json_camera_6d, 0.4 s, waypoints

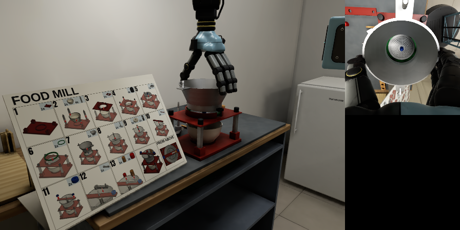R 113 -105 890, 2 95 30, 68 20 -71, 152, tips 0 -105 168, 30 94 175, 0 98 173, -30 94 176. Base. Camera 393, 0 -96 -29
{"arm": {"position": [0.113, -0.105, 0.890], "rotation": [0.735, -0.220, 0.642, 0.678, 0.204, -0.706], "gripper": 0.152, "thumb": [0.000, -0.105, 0.168], "index": [0.030, 0.094, 0.175], "middle": [0.000, 0.098, 0.173], "ring": [-0.030, 0.094, 0.176]}, "base": [0.000, 0.000, 0.000]}

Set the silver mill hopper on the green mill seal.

{"arm": {"position": [0.113, -0.097, 0.893], "rotation": [0.735, -0.220, 0.642, 0.678, 0.205, -0.706], "gripper": 0.152, "thumb": [0.000, -0.089, 0.175], "index": [0.030, 0.086, 0.179], "middle": [0.000, 0.088, 0.177], "ring": [-0.030, 0.085, 0.179]}, "base": [0.000, 0.000, 0.000]}
